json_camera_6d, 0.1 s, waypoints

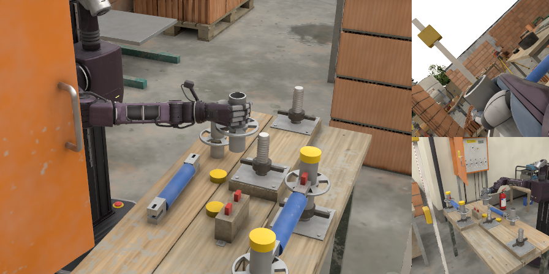R 113 -94 1636, 88 -25 41, 48 32 -82, 11, tips 12 28 102, 17 57 103, 3 46 102, -10 52 101, -24 76 91. Base. Camera 1744, 1 -88 -48
{"arm": {"position": [0.113, -0.094, 1.636], "rotation": [-0.071, -0.912, -0.403, 0.478, 0.324, -0.817], "gripper": 0.011, "thumb": [0.012, 0.028, 0.102], "index": [0.017, 0.057, 0.103], "middle": [0.003, 0.046, 0.102], "ring": [-0.010, 0.052, 0.101], "little": [-0.024, 0.076, 0.091]}, "base": [0.000, 0.000, 0.000]}

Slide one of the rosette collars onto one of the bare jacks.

{"arm": {"position": [0.174, -0.158, 1.680], "rotation": [-0.076, -0.912, -0.404, 0.601, 0.281, -0.748], "gripper": 0.000, "thumb": [0.016, 0.058, 0.087], "index": [0.018, 0.044, 0.100], "middle": [0.004, 0.043, 0.100], "ring": [-0.010, 0.050, 0.101], "little": [-0.023, 0.074, 0.093]}, "base": [0.000, 0.000, 0.000]}
